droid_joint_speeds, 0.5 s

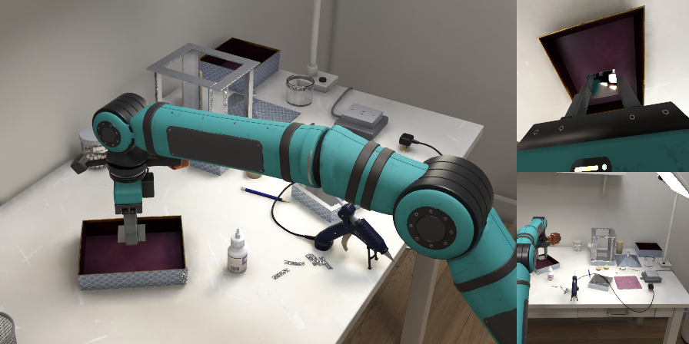R joints -2 37 60 0 83 145, 1011 38 833, 0 0 -100, 60 -80 0, 49. Camera 263 940 1714, 40 -74 -54, -87 -50 4

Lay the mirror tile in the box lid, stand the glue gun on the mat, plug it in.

[0.00, 0.01, 0.05, 0.00, -0.06, 0.00, 0.60]
